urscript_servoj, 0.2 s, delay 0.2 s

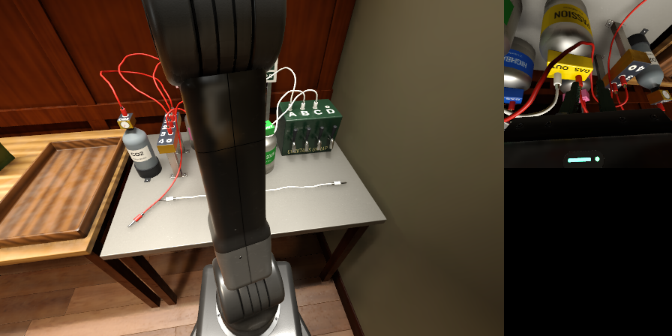R joints -17 16 95 18 35 -23, 551 129 282, 48 34 -81, -49 87 7, 26. Torso joints 403. Base. Head -2 45. Camera -88 -3 697, 71 -3 -71, -4 -100 0
servoj([-0.2997, 0.2833, 1.6642, 0.3193, 0.6091, -0.3973])
rq_move(194)
set_torso([0.403])
set_base([0.000, 0.000, 0.0000])
set_head([-0.0431, 0.7856])

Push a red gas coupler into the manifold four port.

servoj([-0.4378, 0.3182, 1.6704, 0.1322, 0.7247, 0.0853])
rq_move(208)
set_base([0.000, 0.000, 0.0003])
